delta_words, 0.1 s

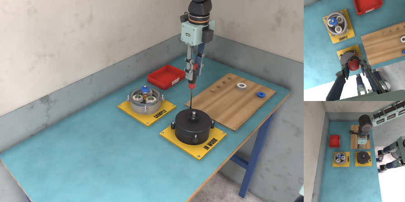R 143 485 813, 0 100 0, 74 0 68, 32. Base. Camera 1583, -1 60 80, 100 1 0

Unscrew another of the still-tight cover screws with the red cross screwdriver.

R away 1 cw 29 close 31 B500500500
